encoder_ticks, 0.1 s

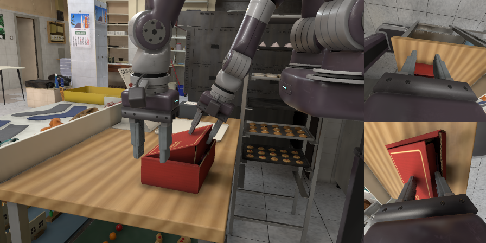R joints -45 0 87 69 -63 18 17, 361 22 112, 38 -2 -92, -92 4 -38, 49. L joints 23 34 20 102 11 26 -126, 407 319 155, 0 -9 -100, 100 -5 0, 43. Torso joints 814. Base. Camera 237 790 347, 22 -94 -25, -97 -24 4
1538,2047,3033,2836,1329,2258,2242,49,2312,2436,2277,3213,2168,2341,616,43,814,0,0,2048

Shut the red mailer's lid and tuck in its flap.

1542,2055,3028,2836,1333,2255,2237,48,2311,2437,2277,3212,2168,2342,617,43,814,0,0,2048
